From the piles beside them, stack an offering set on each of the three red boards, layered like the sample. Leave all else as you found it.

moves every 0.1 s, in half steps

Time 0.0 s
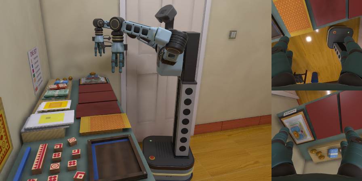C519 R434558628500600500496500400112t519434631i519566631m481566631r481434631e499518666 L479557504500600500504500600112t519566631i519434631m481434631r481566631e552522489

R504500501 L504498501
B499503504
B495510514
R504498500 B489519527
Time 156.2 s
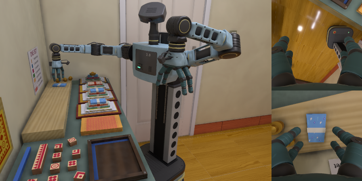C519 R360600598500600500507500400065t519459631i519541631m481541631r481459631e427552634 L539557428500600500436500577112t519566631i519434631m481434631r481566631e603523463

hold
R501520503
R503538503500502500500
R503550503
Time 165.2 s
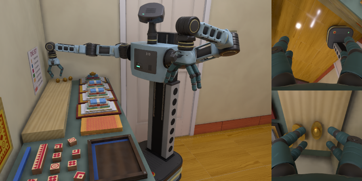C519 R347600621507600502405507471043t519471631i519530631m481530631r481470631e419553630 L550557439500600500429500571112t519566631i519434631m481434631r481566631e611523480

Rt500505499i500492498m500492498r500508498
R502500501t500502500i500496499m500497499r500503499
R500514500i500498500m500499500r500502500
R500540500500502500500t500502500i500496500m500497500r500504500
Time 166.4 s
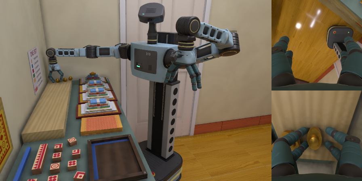C519 R346611621506600502404507472036t519474631i519526631m481526631r481474631e419557629 L550557439500600500429500571112t519566631i519434631m481434631r481566631e611523480

R501500503t500505500i500494500m500494500r500506500
Rt500502500i500498500m500498500r500502500
Rt500504499i500493498m500493498r500507498
Rt500504500i500495500m500495500r500505500
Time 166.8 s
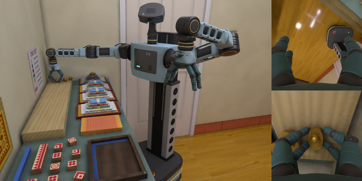C519 R346611621506600502404507472028t519477630i519521631m481521630r481479630e419557629 L550557439500600500429500571112t519566631i519434631m481434631r481566631e610523480

hold
R504492501t500503501i500497501m500497501r500503501
R504464501t500499500i500498500m500499500r500501500
R508436501500504500500t500503499i500495498m500495498r500505498
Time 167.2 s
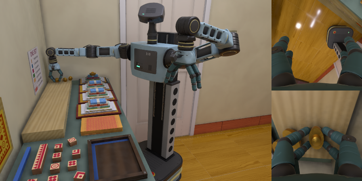C519 R346609621506600502404507472023t519479631i519519631m481520631r481480631e419556630 L550557439500600500429500571112t519566631i519434631m481434631r481566631e610523480

R538426498500516500500t500504498i500494497m500493497r500507497
R573436495500530500500t500504499i500495498r500506498
R610458494500550500500m500494498
R634478493498566499500
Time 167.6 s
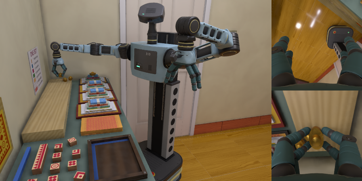C519 R357599620505600501401505491021t519480631i519518630m481519631r481482631e424554643 L550557439500600500429500571112t519566631i519434631m481434631r481566631e610523480

R648492490499582497500
R653500488497594497500e594452604
R652502485497600497500e595452585
R652504487495604496500e598458573
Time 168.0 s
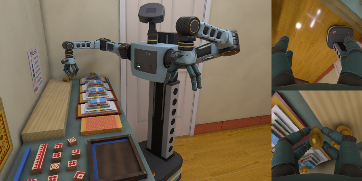C519 R381599618504600498409504541021t519480631i519518630m481519631r481482631e440546662 L550557439500600500429500571112t519566631i519434631m481434631r481566631e610523480

R651504489495604496500
R651502489495602496500
R650504486497596497500
R648510486497588497500
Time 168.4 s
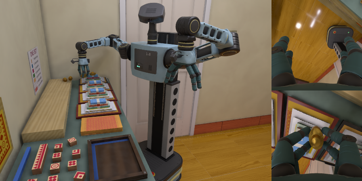C519 R402599617502600495440505580021t519480631i519518630m481519631r481482631e457538672 L550557439500600500429500571112t519566631i519434631m481434631r481566631e610523480

R636516488497574497500
R620520492497556497500e585482519
R582516494497536497500
hold
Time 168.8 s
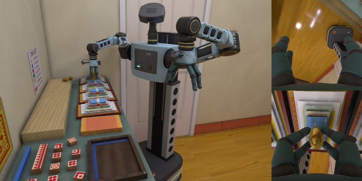C519 R423602615500600493473506596021t519480631i519518630m481519631r481482631e471534675 L550557439500600500429500571112t519566631i519434631m481434631r481566631e610523480

hold
hold
R502500501
hold
R502506501
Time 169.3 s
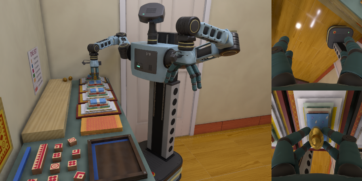C519 R424602615501600493475507596021t519480631i519518630m481519631r481482631e473534676 L550557439500600500429500571112t519566631i519434631m481434631r481566631e610523480

R501518503
R499526502501500498500
R499524502
R501516503
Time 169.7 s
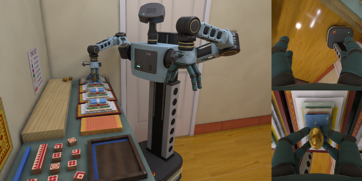C519 R424606615502600493475507596021t519480631i519518630m481519631r481482631e471534675 L550557439500600500429500571112t519566631i519434631m481434631r481566631e610523480

hold
R502502501
hold
hold
Rt500502499i500498499m500497499r500503499
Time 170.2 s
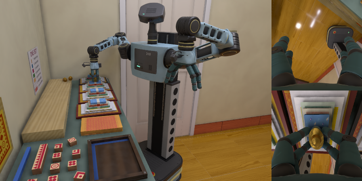C519 R424607615502600493475507596021t519480631i519518630m481519631r481482631e471534675 L550557439500600500429500571112t519566631i519434631m481434631r481566631e610523480

R500502500t500501500i500499500m500499500r500501500
Rt500498500i500502500m500502500r500498500
R500494500t500496500i500504500m500504500r500496500
R499462502t500493500i500508500m500507500r500493500
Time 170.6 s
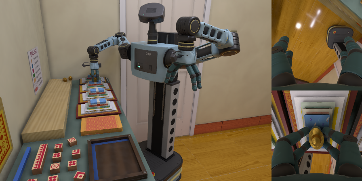C519 R424606615502600493475507596027t519477631i519521631m481521631r481479631e471534675 L550557439500600500429500571112t519566631i519434631m481434631r481566631e610523480

R492430503500494500500m500507500r500493500
R455428510498472499500t500497500m500504500
R416446516498446495500m500502500
R389472520499420493500e409530481
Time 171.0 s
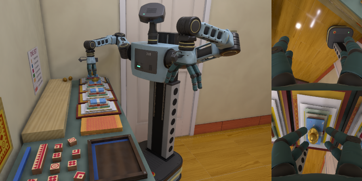C519 R416596616505600493458508590037t519473631i519526631m481527631r481473631e468535675 L550557439500600500429500571112t519566631i519434631m481434631r481566631e610523480

R380490521497406492500
R384500521497400492500
R391502519497398492500
R398502519498396495500
